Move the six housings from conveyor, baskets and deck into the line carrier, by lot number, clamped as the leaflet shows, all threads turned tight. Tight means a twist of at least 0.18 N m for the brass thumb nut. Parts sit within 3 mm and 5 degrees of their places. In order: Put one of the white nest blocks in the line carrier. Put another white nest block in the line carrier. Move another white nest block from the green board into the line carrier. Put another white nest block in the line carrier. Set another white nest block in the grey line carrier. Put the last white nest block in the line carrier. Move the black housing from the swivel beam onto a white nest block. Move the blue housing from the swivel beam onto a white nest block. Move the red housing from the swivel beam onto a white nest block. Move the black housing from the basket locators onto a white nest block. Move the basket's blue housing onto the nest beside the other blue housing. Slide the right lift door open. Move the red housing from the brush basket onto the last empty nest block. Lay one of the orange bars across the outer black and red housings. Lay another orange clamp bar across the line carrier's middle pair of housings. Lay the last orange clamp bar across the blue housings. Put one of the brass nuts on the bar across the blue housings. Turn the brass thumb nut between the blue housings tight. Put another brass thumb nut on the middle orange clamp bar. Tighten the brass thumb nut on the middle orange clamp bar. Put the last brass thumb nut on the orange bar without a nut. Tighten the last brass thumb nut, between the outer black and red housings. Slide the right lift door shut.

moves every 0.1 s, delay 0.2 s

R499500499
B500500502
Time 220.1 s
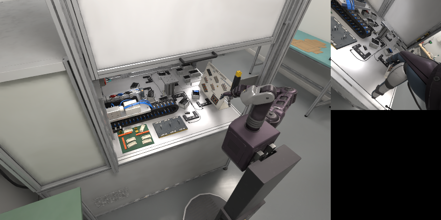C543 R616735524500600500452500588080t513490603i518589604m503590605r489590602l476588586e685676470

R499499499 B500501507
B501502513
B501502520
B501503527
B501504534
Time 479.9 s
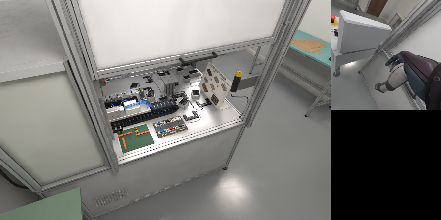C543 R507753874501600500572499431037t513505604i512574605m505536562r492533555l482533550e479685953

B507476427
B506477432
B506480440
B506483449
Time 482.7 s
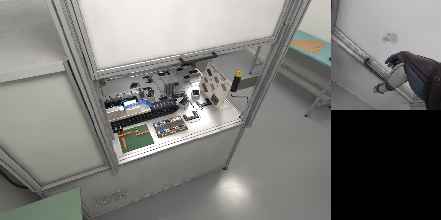C543 R479761813506599485537484408064t513500604i517578605m503576605r490578602l477578590e490697896

R496534488482499494500t500506500i500496500
R496532491482497494500t500510500i500495500m500497500
R495531493482495494500t500499500i501500500m500501500e498575502
R496531494482493494500m500501500e491573502
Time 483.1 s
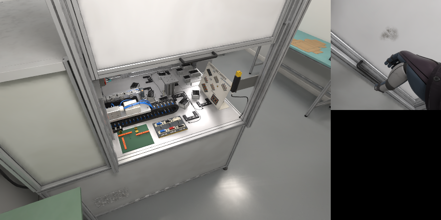C543 R478774807513592462535460415056t513506605i517574605m503575605r490576602l477578591e495727896

R496530493482493494500e485569502
R495530493482494494500i500501500e480564503
R493526493483498492500e481548501
R491521493484501490500e484534498
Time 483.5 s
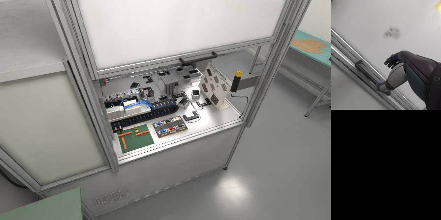C543 R477786803523578442539438432059t513503605i518575605m503576605r490576602l477578591e490755897

R490516493485504489500e486526498
R489512493487506490500
R491509494490505491500
R494506496493504493500
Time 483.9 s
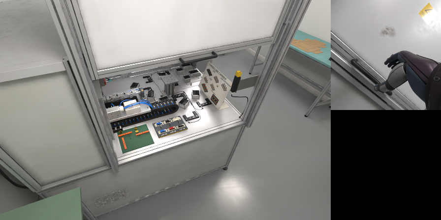C543 R474793800530563428529422444060t513503605i518576605m503576605r490576602l477578591e485765897

R496503498
R498501500498501499500
hold
hold
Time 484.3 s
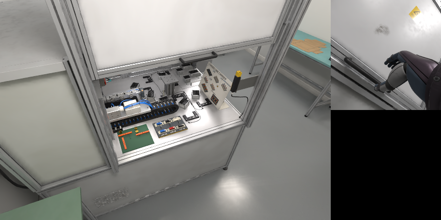C543 R471795798531554422520416449060t513503605i518576605m503576605r490576602l477578591e482770897

hold
R503503495t500511500i500489500m500488500r500489500l500489501
R506507490
R507509487m500493500r500494500l500495500
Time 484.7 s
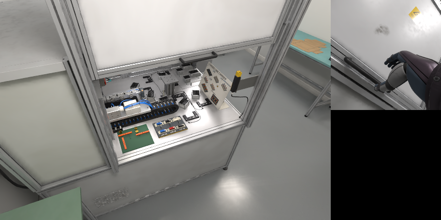C543 R472795798531554422520416450060t513503605i518575605m503576605r490576602l477577591e482771897

R507509487t500503500m500497500r500496500l500498500
R507509487t500499500r500498500l500499500e499501486
R506509487t500505499i500496499m500497499
R507509487t500502500i500498500m500499500
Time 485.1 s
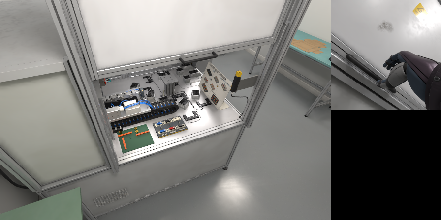C543 R475799792531554422520416450039t513513605i518565606m503566605r490566602l477568592e480772894

R507509487t500508499i500496500m500498500
R507509488t500499500i500502500m500501500
R506508488i500502500
R505506491m500501500
